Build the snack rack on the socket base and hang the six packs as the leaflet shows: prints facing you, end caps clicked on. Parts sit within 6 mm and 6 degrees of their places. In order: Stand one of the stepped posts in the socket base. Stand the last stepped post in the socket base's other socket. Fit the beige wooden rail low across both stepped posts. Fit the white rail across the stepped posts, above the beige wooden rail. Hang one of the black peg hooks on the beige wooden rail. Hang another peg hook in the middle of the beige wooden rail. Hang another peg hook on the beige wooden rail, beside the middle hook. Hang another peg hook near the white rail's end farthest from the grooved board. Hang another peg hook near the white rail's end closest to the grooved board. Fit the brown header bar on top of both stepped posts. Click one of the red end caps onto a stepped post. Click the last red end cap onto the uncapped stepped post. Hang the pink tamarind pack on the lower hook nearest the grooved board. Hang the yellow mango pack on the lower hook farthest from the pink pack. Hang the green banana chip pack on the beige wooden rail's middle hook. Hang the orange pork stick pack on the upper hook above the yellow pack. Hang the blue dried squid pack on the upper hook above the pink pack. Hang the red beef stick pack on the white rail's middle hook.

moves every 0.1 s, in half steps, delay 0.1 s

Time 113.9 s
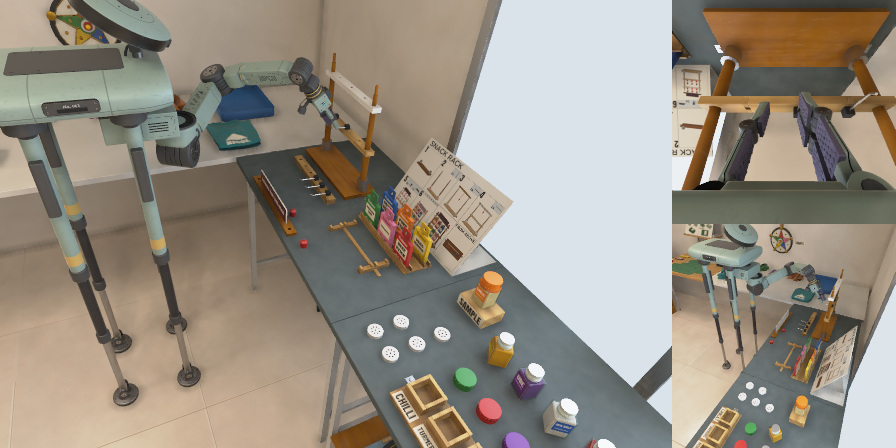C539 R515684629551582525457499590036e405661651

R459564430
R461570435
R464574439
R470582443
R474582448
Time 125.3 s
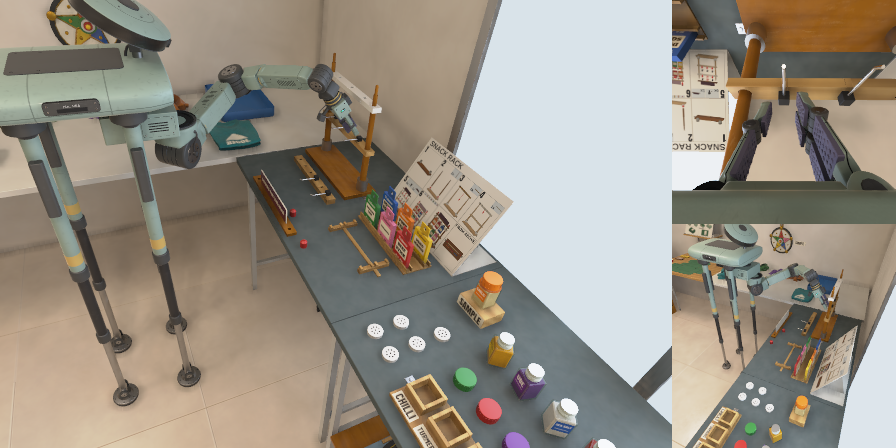C539 R532682619554581524458501591034e422657644

R430530479500502506500e458514520
R424550485500502506500
R427562489500502504500
R429576492498500505500
R434580495496500506500
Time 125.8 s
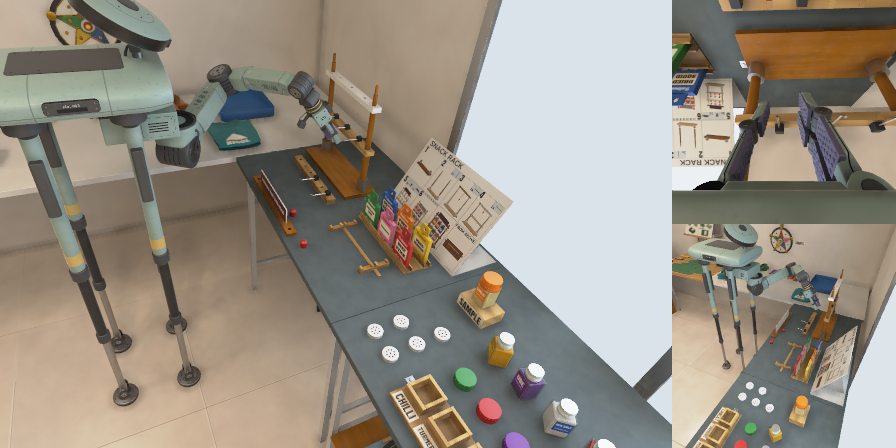C539 R515691614551583524460499592036e410661649

R435586498496500508500
R440586499496500506500
R451582499496498506500
R464568501e474542510
R479552501497498503500e489532504
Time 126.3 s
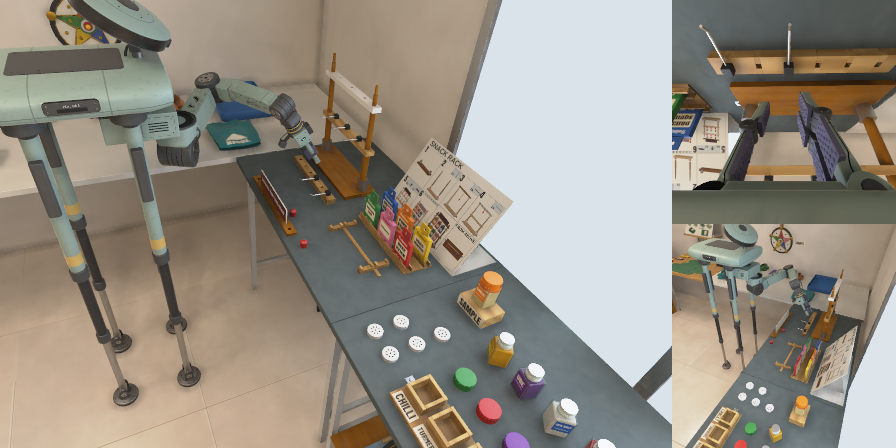C539 R499713613548585521459500591036e398671654

R492536501497498503500
R498518501
hold
R500500500
hold
hold
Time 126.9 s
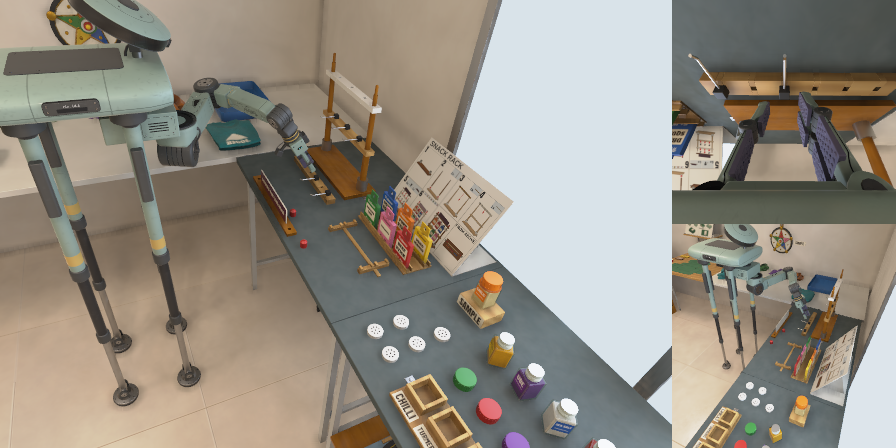C539 R496721613546587521458500591036e396675655

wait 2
R508512504
R514526508
R518536508
R518536508
R515532507
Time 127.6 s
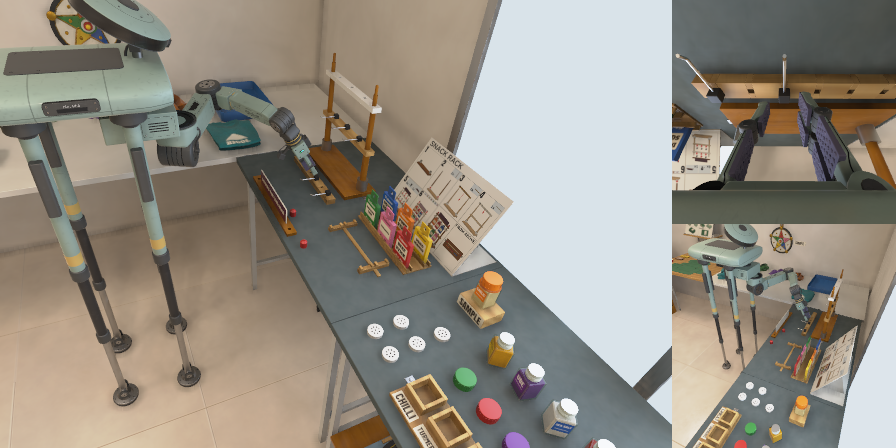C539 R498725614546587521458500591036e397678655

R514528508
R511522507
R510518505
R505510502
hold
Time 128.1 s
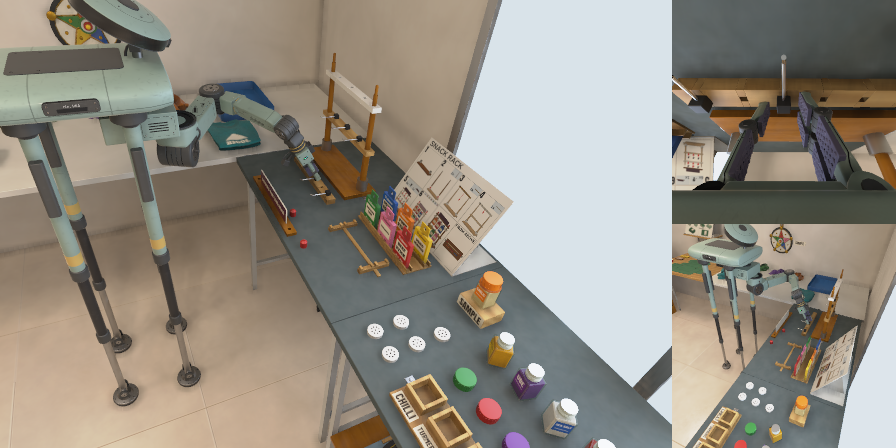C539 R502733616546587521458500591036e400681655

hold
R500500500500500500464
hold
hold
hold
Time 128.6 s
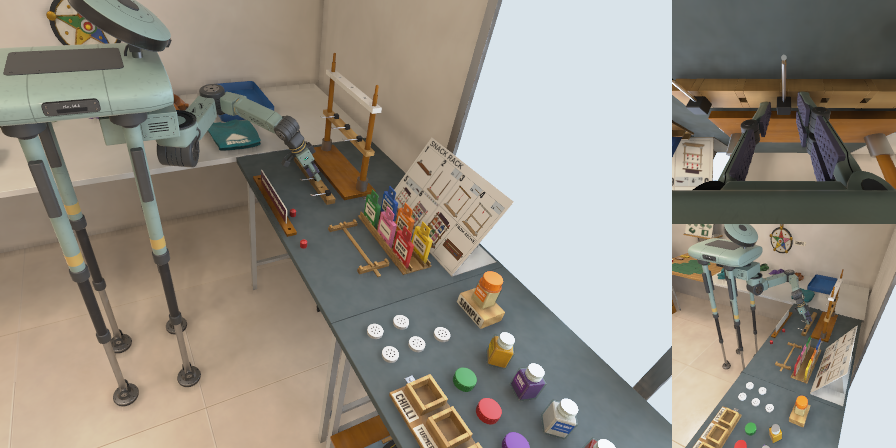C539 R502733616546587521458500591030e400681655

hold
hold
hold
hold
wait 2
R500488500
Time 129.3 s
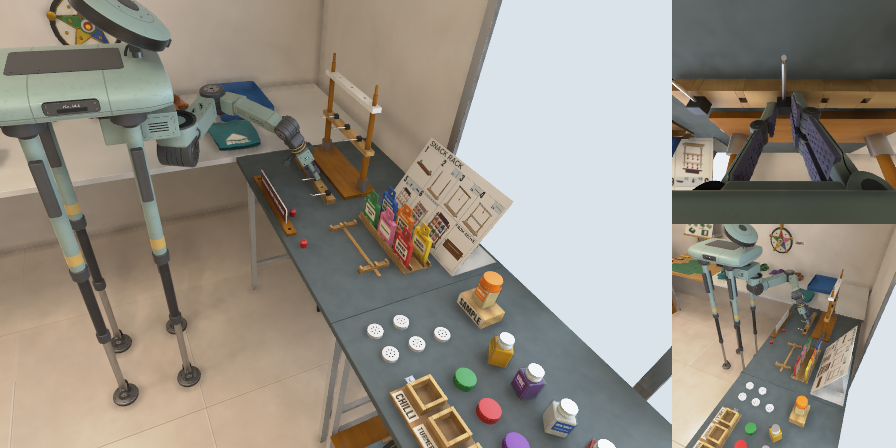C539 R502733616546587521458500591017e400681655

R500474500
R500464500
R501458502
R503446507e499480498
R504432516
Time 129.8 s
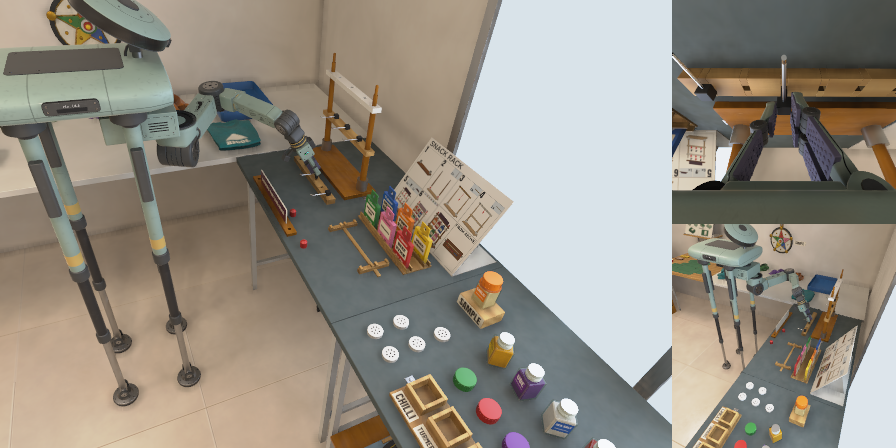C539 R502727616546587521458500591017e399677655

R505416526
R508406533500498500500
R509400535
R509402537
R508402540e501466491
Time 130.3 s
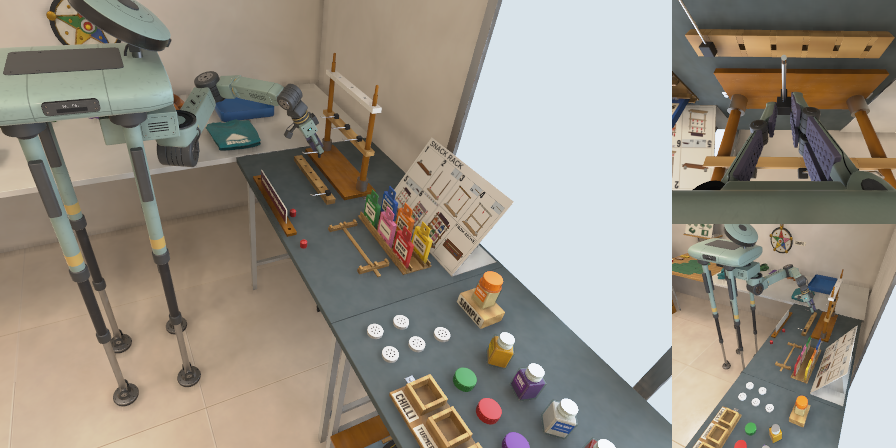C539 R504704623545587521458500591017e398668653

R508404540502498499500
R510404539
R509400541
R510402543
R510404545
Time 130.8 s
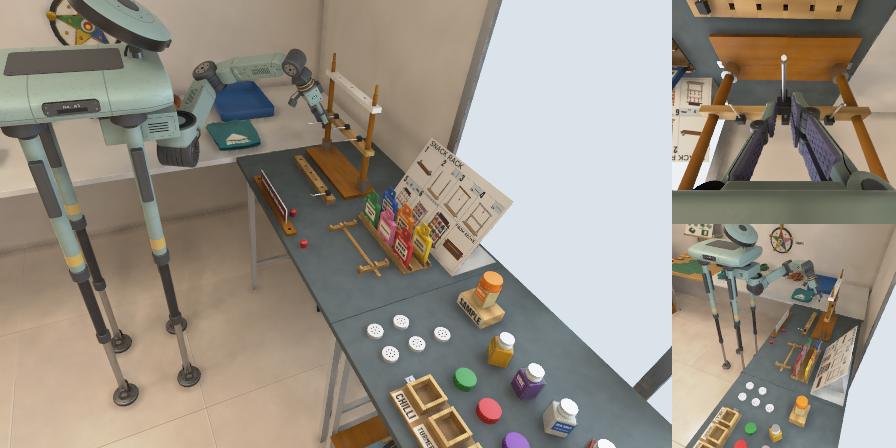C539 R506678634545587521457500590017e399658650

R513406546
R514410548
R516412554
R517416558
R524424564
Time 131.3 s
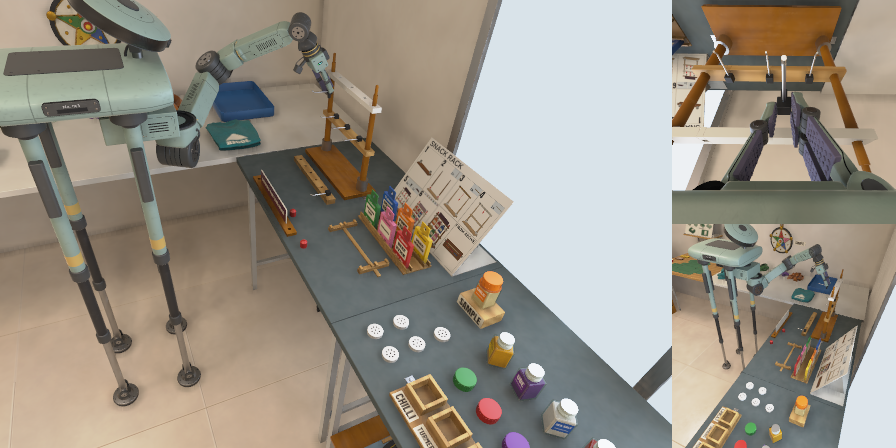C539 R509653647545587521457500590017e405647645

R530436568
R534456568502500499500
R534480562
R527502545
R517514530
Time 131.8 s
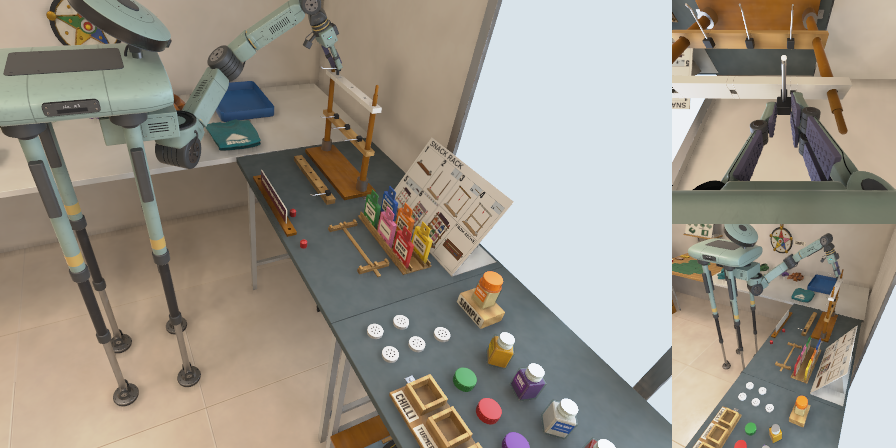C539 R516639662545587520458501591017e418640637

R509512512
hold
hold
hold
hold
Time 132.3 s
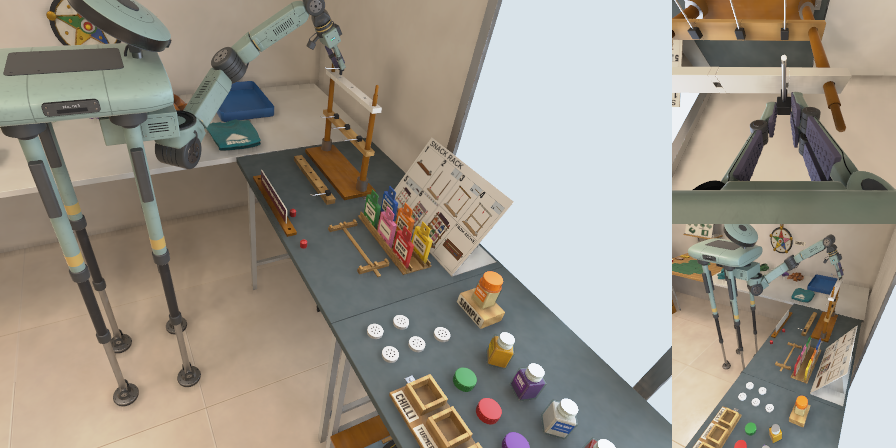C539 R519640667545587521457500591017e420641637

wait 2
R499502503
R497506503
R496508501
R498510501499502498500
R500508500
R500506500
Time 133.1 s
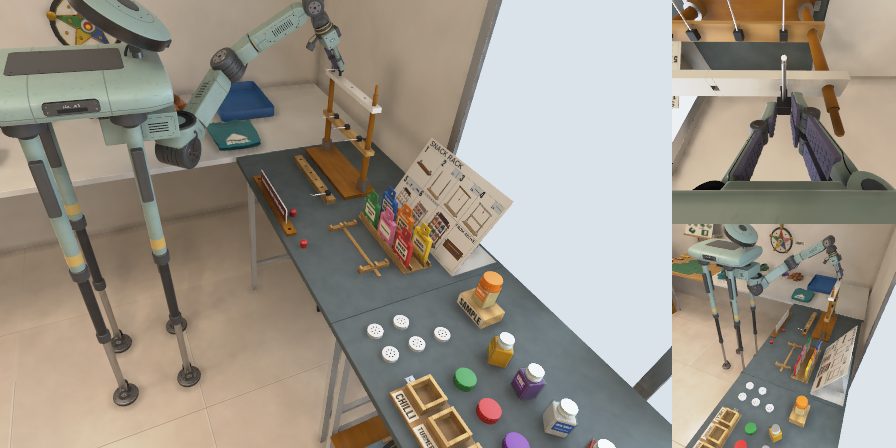C539 R519642668546586521458500591017e419642638

R499504498
R500506500
R500506500
R500506500
R500506500
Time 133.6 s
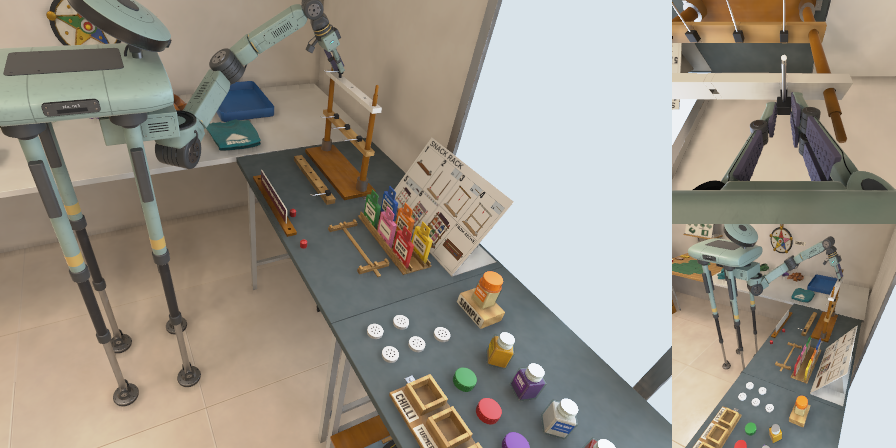C539 R519644668546586521458500591017e418643639

R498506501
R498508501
R500508500
R500510500
R500510500
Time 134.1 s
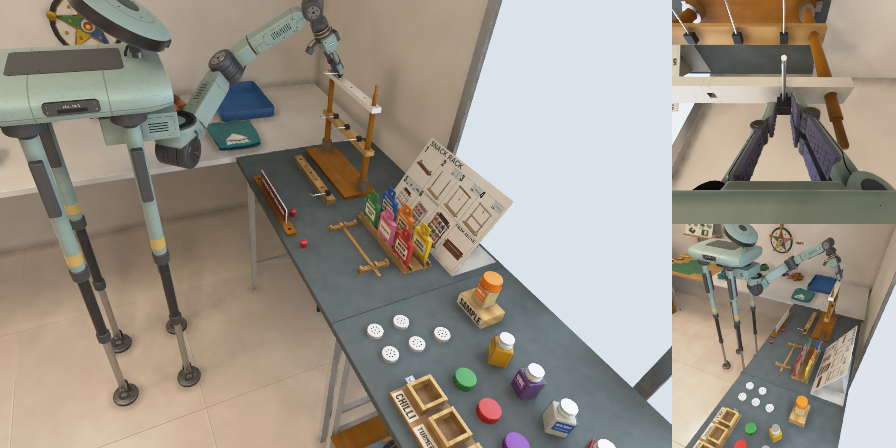C539 R518645668546586521458501591017e417644640

R500508500
R499508498
hold
hold
hold
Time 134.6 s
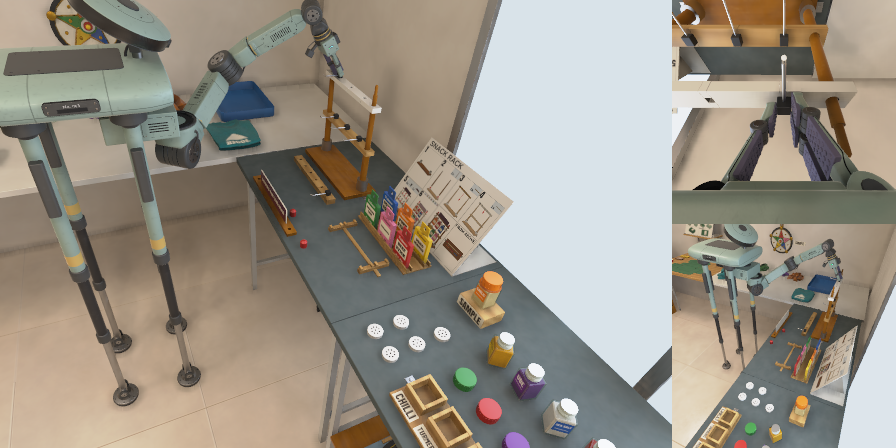C539 R518647667546586521458500591017e416645641

hold
hold
R500500500500500500510
hold
hold
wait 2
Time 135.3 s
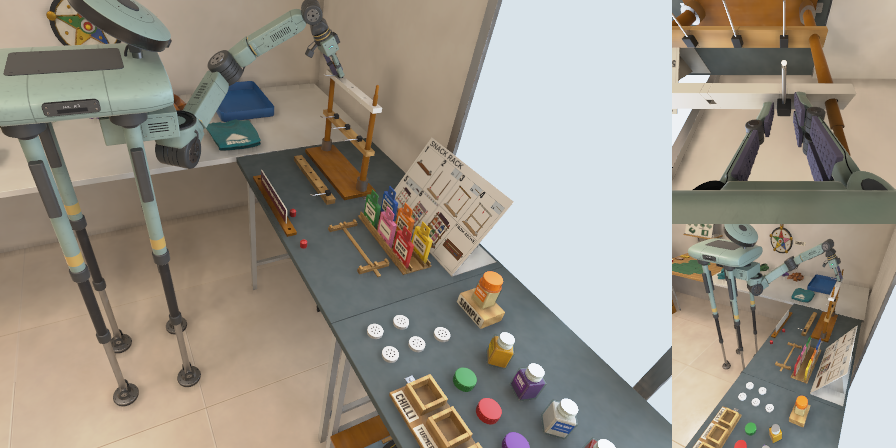C539 R518647667546586521458500591027e416645641

hold
hold
hold
R493488498
R487476494
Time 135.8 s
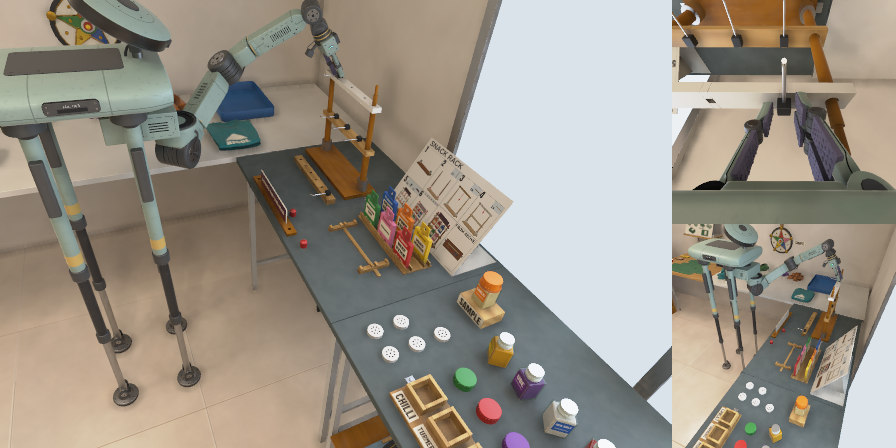C539 R518647667546586521458500591027e416645641

R479464491
R479462489
R483472478
R491486465500500500509
R497506446498502501500
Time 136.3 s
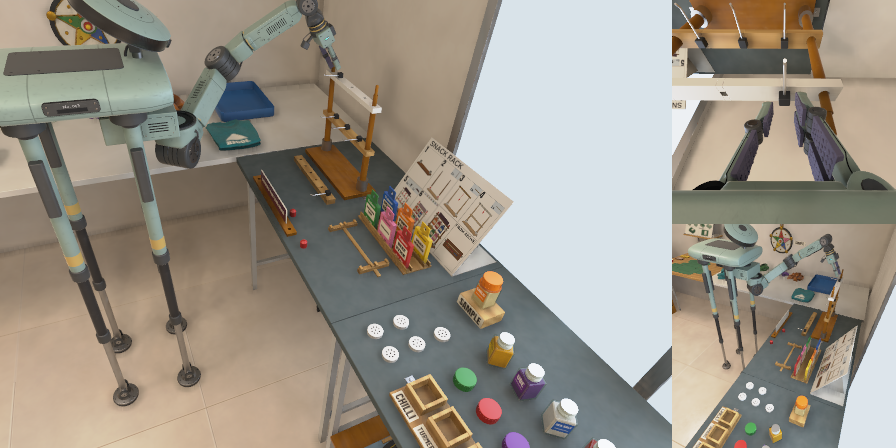C539 R514640664546586521458501591027e414641639

R500526432494502502500
R502546425495502504500
R504558424495504504500e494530519
R501570423495504504500
R501574427495502504500
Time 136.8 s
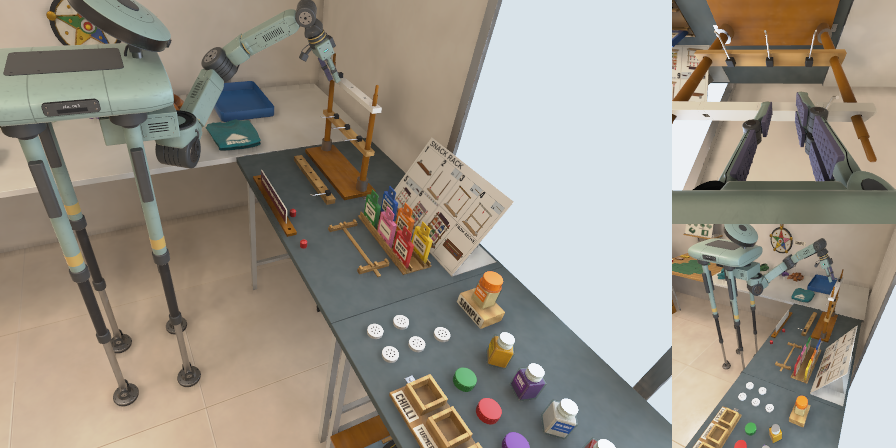C539 R514648646545587518460502592033e411644642

R499578428495502504500
R499580428
R497582429497500503500
R494580432
R493582430499500503500
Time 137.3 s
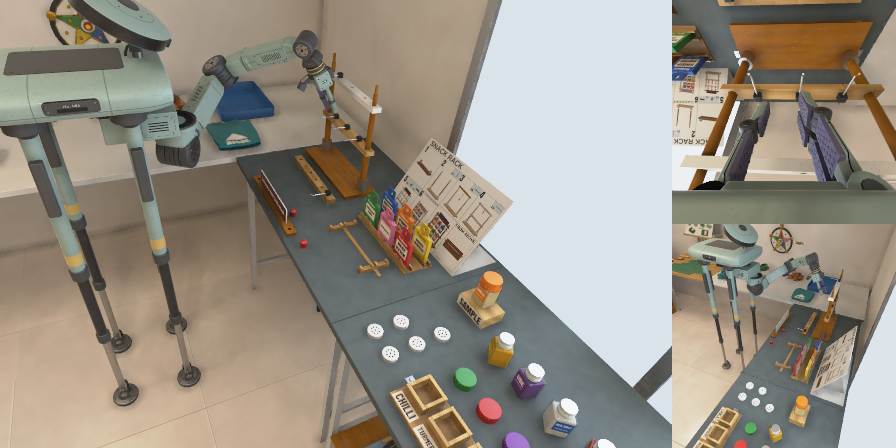C539 R513668627543589515460503592036e410652646

R491584431500500504500
R490580433
R489582431500500504500
R488582434
R488584432501498502500
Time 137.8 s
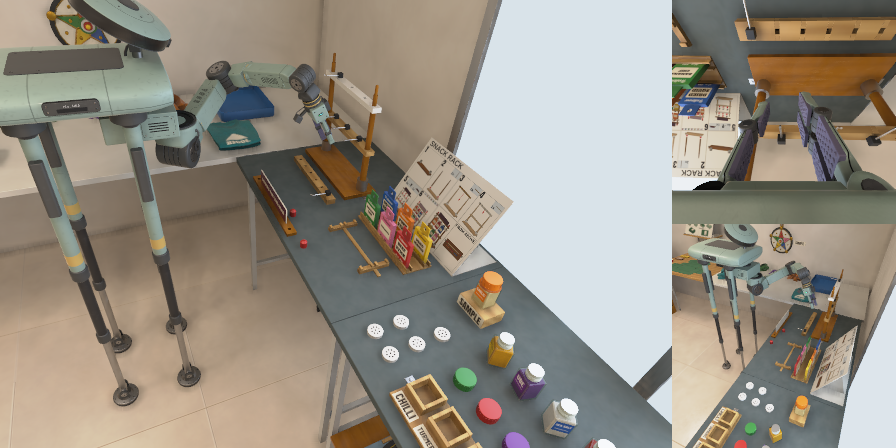C539 R511690609541590516460502592036e413657648

R489582436501498502500
R490584438501498502500
R493578447501500502500
R498568460e534526494
R502552478e525526497
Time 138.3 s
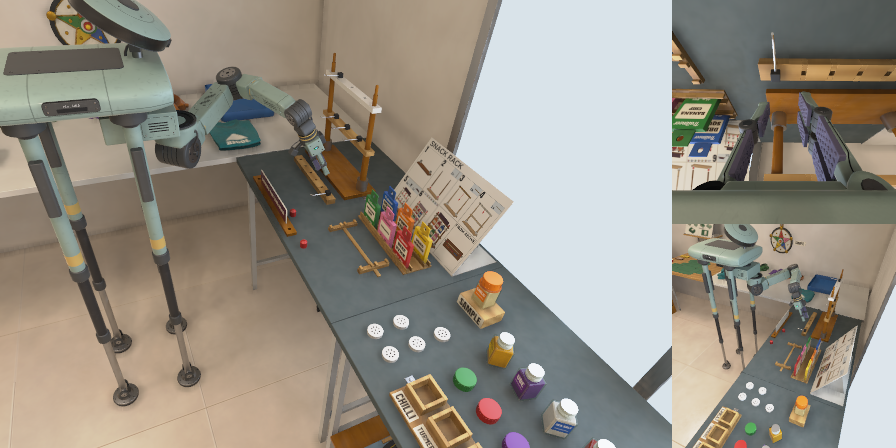C539 R508713592539590518458500591036e421661646

R505536492
R504518499
R502506499
hold
hold
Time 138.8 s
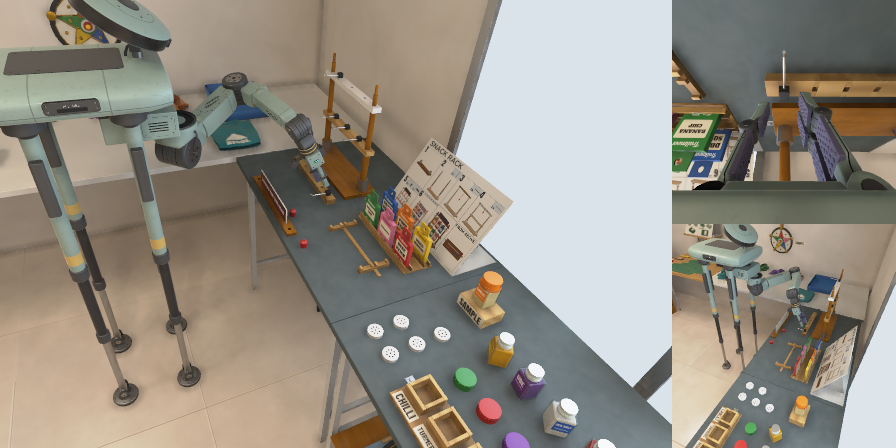C539 R509721589539591517459500591036e425665646

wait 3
R505514502
R510528505500498500500
R515536507
R515536507
R513534506
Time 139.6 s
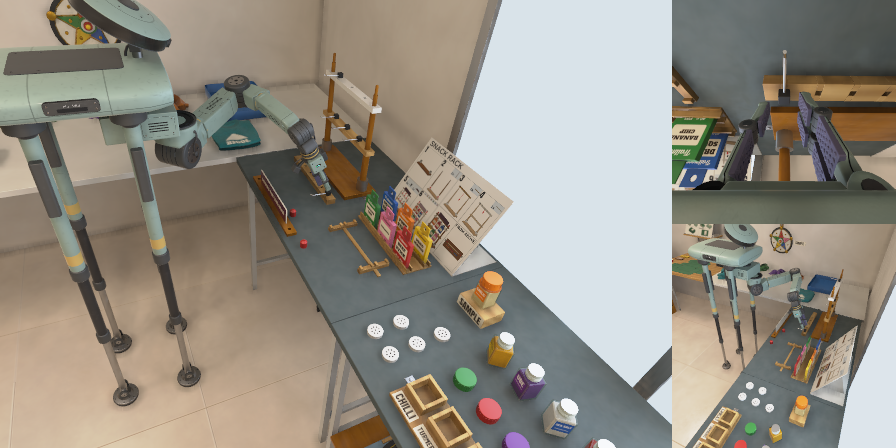C539 R511726590539591518458500591036e426667646

R511528507
R508522505
R508518504
R505512502
hold
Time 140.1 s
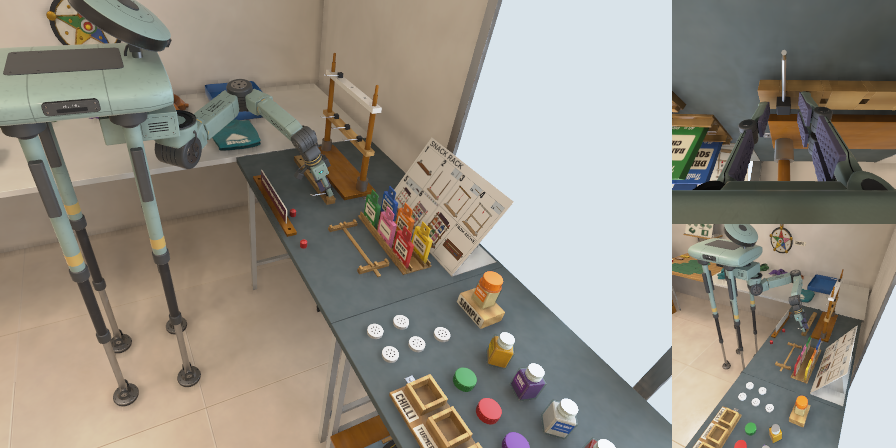C539 R514733592538591518458500591036e428671646

hold
R500500500500500500464
hold
hold
hold
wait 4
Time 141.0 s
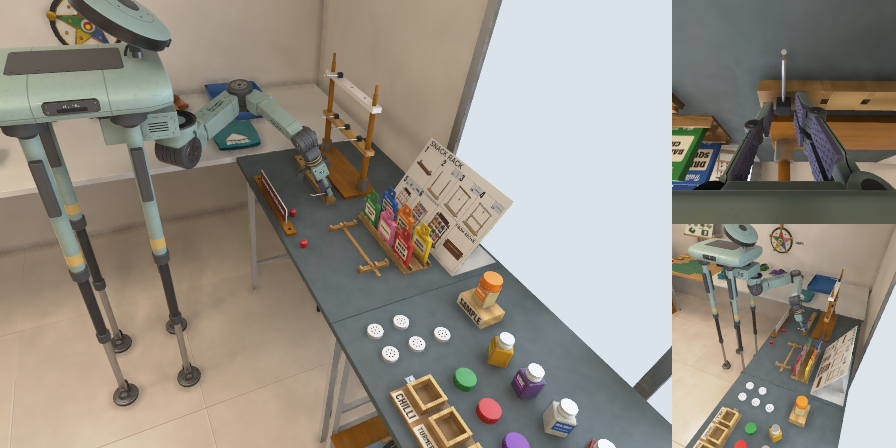C539 R514734592539591518458500591023e428671646

hold
hold
hold
hold
R500486500
R500472500
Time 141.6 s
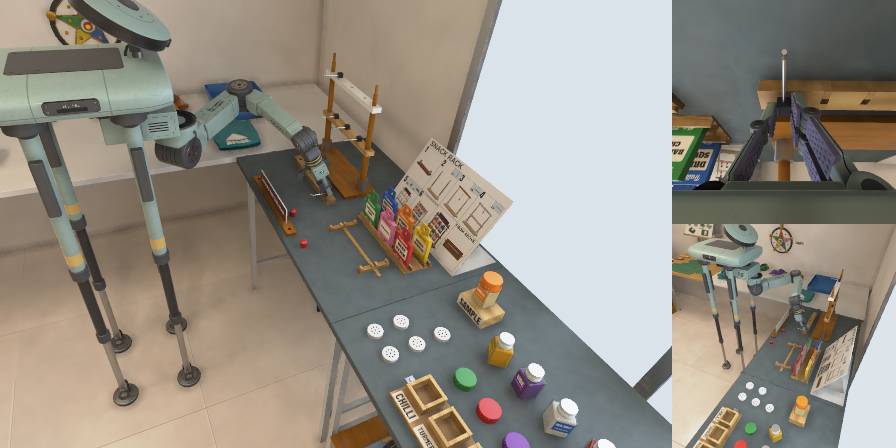C539 R514734592539591518458500591017e428671646

R500460500
R500454500
R506438504
R509422507e497470493
R514406510e500466489
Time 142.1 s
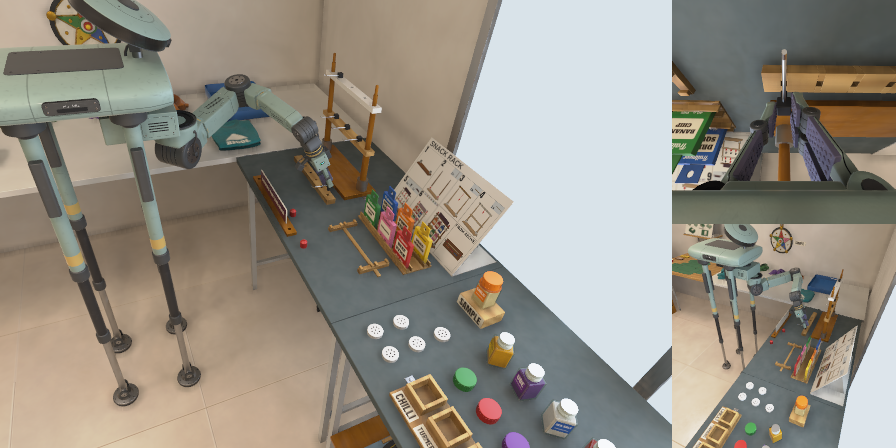C539 R514724592539591518458500591017e427665645

R519396512
R522390513
R523392515
R523394517501500497500
R523394517500502496500e506470483
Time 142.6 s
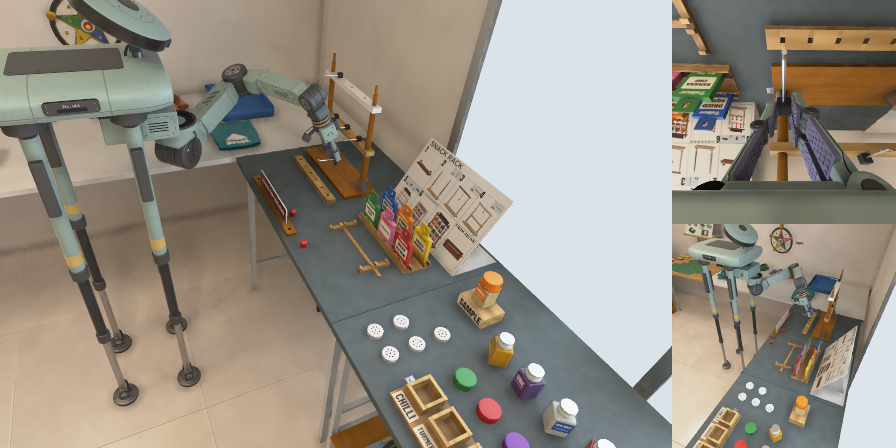C539 R519695595538591517458501591017e427655641

R522392520499504492500e515494490
R523392521497504491500e514498493
R524394525496504489500
R525396527497506486500
R527400533499506485500
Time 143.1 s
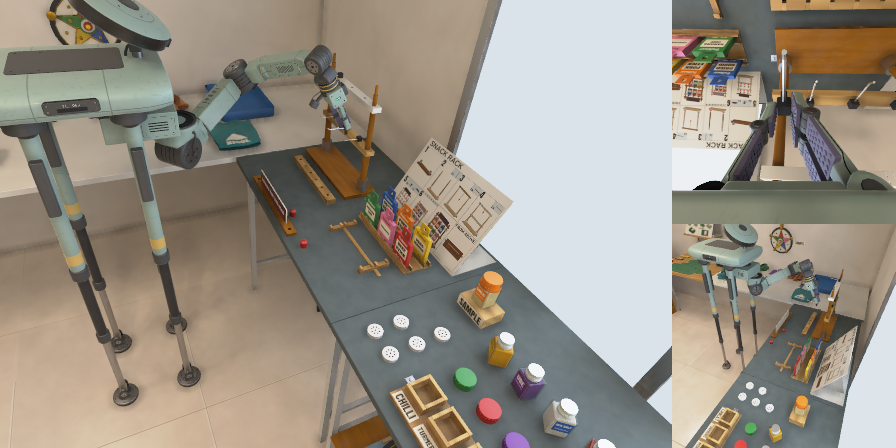C539 R525669600544589514461505592017e429649638

R533404543498504488500
R537416553500500496500
R541432559503496503500
R545454562506492511500
R542478561508490516500
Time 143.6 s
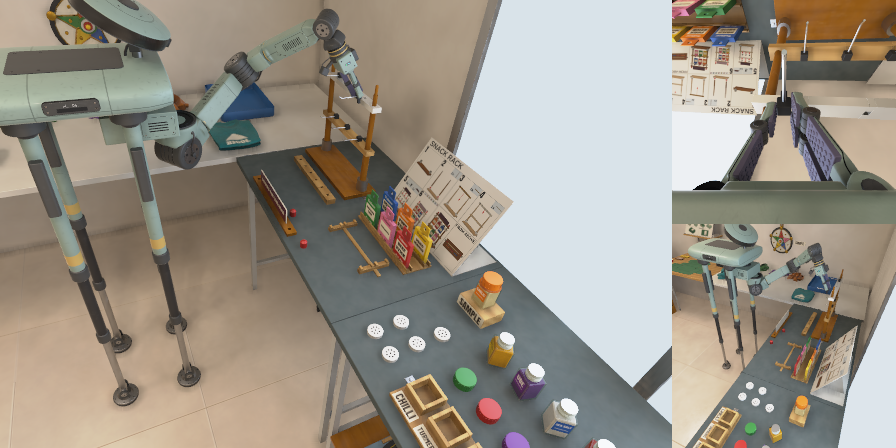C539 R534642613549586511464509593017e434641630

R529498545508492516500
R515510524506494511500
R506510511504496505500
hold
hold
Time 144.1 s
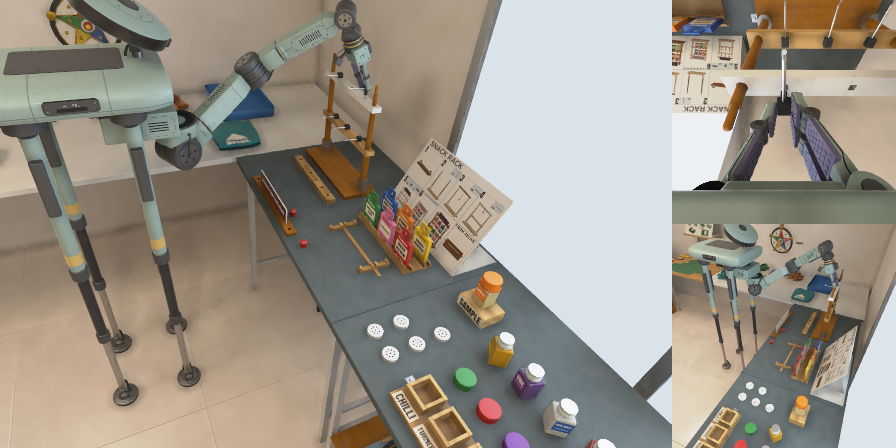C539 R541641622539591518458500591017e443637619

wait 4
R500502500
R498506501
R498508501
R498508501
R498506501
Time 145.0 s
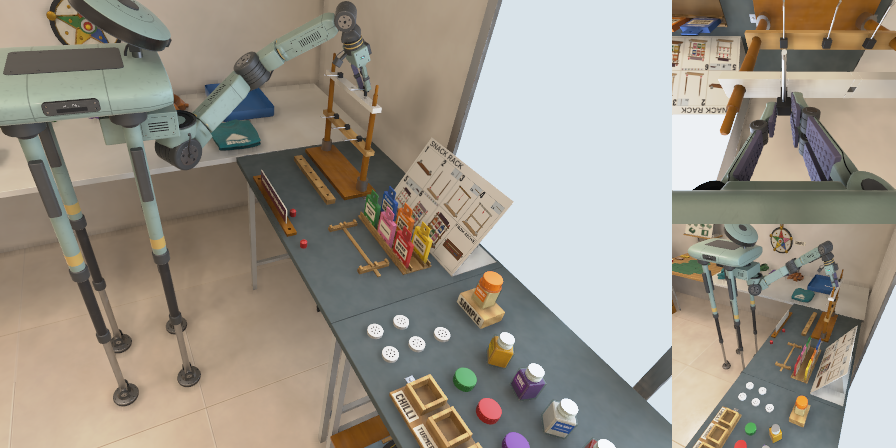C539 R540642622539590518458500591017e443637620

R500506500
R500506500
R500506500
R500504500
R500504500
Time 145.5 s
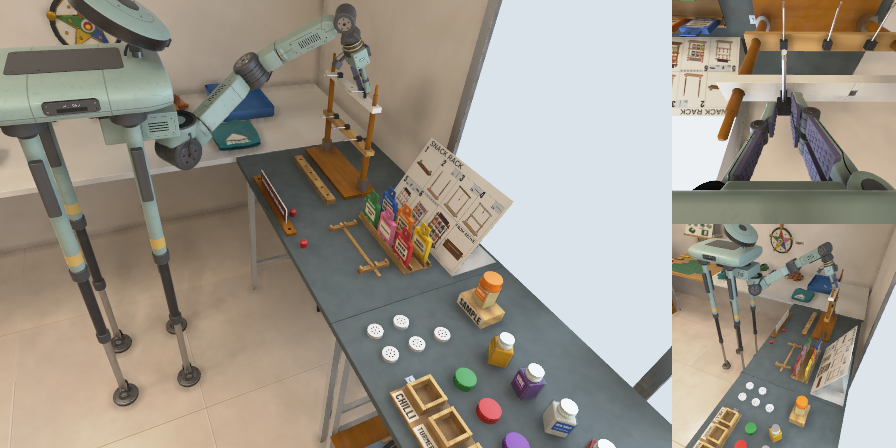C539 R540643622539591518458500591017e442638621

R500506500
R500508500
R500508500
R500510500
R500510500
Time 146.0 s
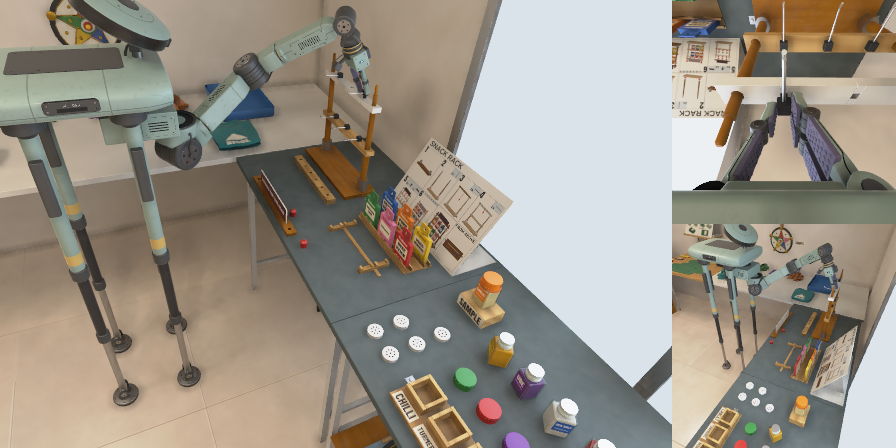C539 R540645622539591518458500591017e442639622

R497508499
R497508499
R500508500
R500506500
hold
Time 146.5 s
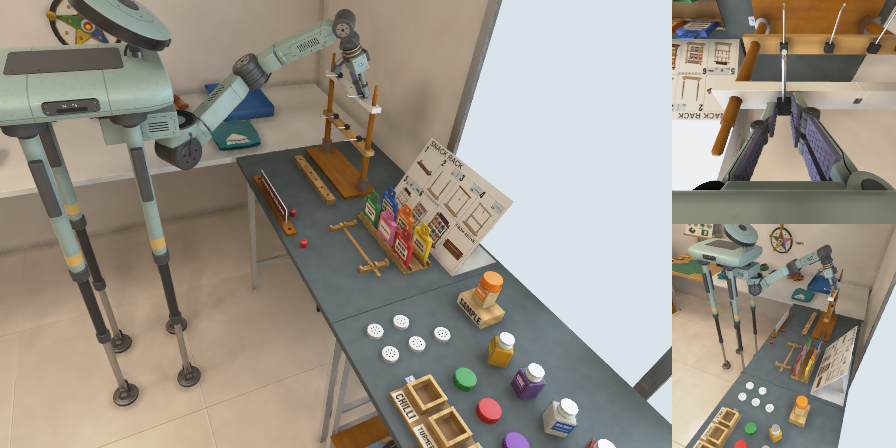C539 R540647622539590518458500591017e441640624

hold
R501502502
hold
R500502500500500500510
R500502500
hold
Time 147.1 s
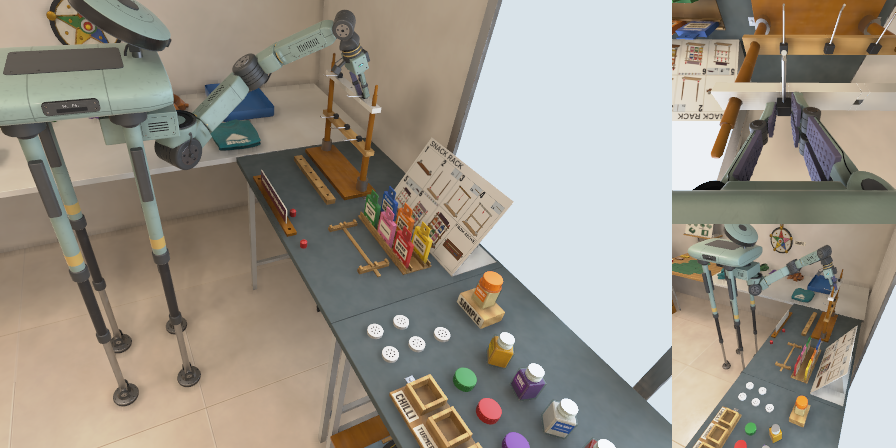C539 R540648622539590518458500591021e441640624

hold
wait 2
R495488498
R490474495
R485462493
R481460488
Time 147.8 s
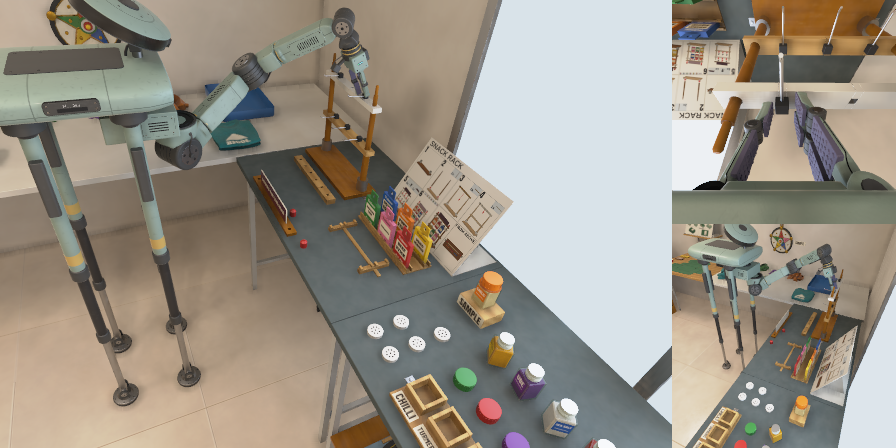C539 R539645622538591518458500591027e440639623

R475474479
R470494471500500500540
R461514453500500500540
R453528436500500500540e474512529
R449538425501500502540e476516528
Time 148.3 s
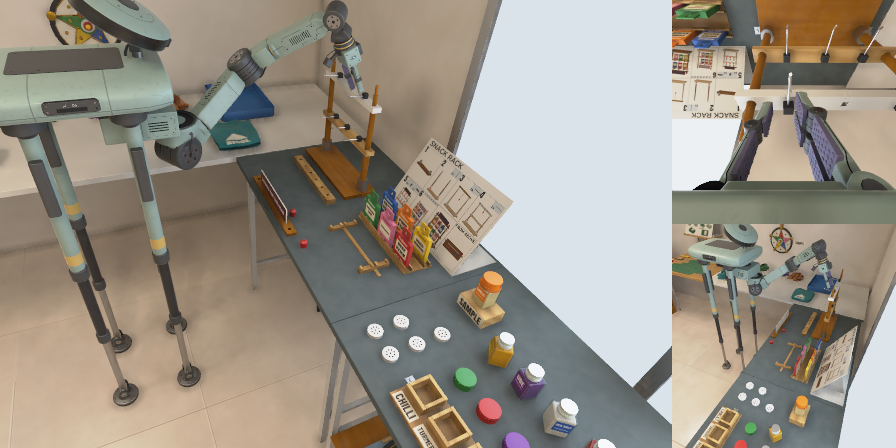C539 R531641615539590518458500591031e436636625

R449546421501500502540
R448552417498500501540
R448554417498500501540
R452556416499500503540
R454558417499500503540
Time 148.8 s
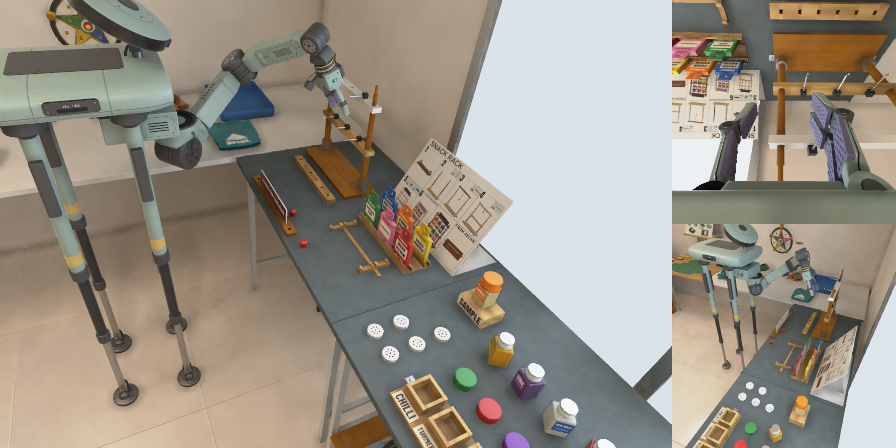C539 R519652596540590519458499591068e430640631

R454560417499500503539
R455558419
R456558416496498501500
R458560415496496501500
R456560416496496501500e544518481
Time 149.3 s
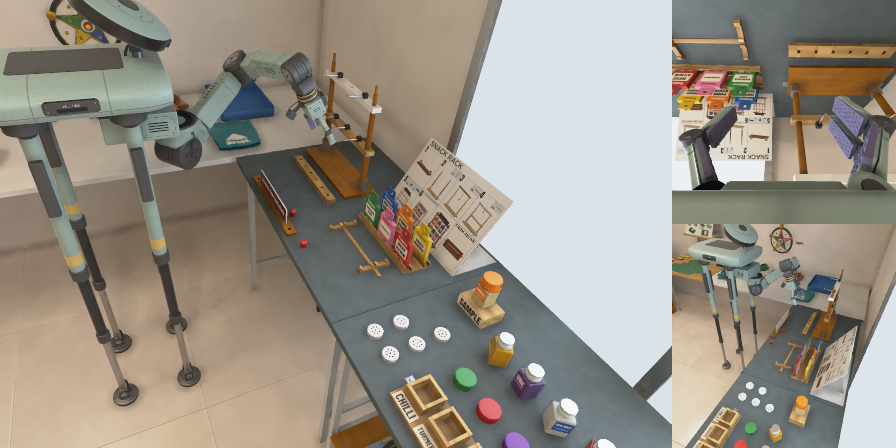C539 R506667574539590520457499590112e432640631

R456562416496496501500e558530478
R459562417496494501500e555518469
R459560419496494501500
R458560415496494501500e547498453
R459558417496494501500e564520448
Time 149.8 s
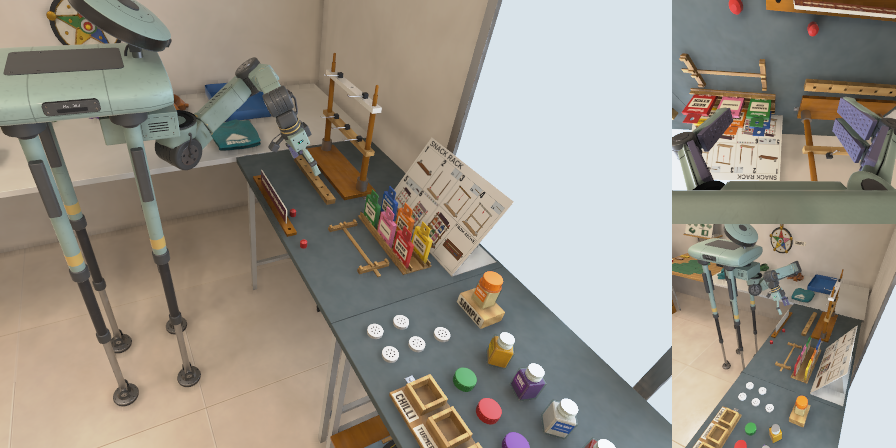C539 R494685550538591519452502588120e444643623

R458562415497492503500e569522438
R459560419496492501500e556510432
R458560415496492501500
R459558417496492501500
R459558417496492501500e555522413
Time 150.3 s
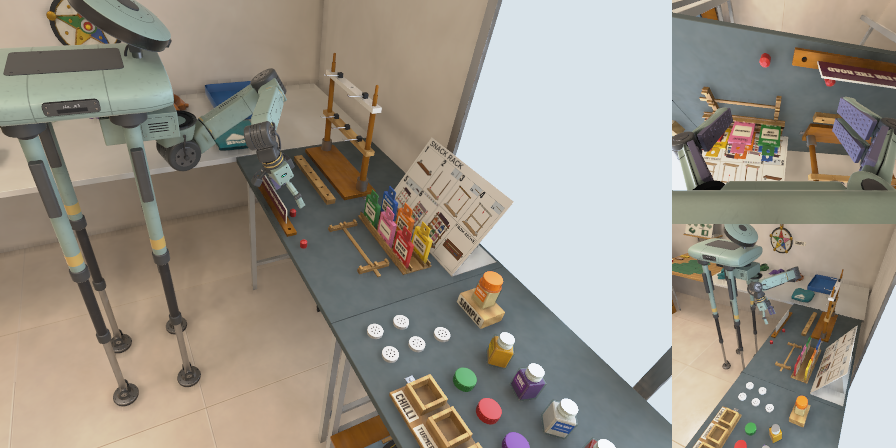C539 R483701527536591520445503584120e459645606

R459558417496492501500e560544409
R458560415497490503500e551540402
R459558419497490503500
R456558416496490501500
R459556417496488501500
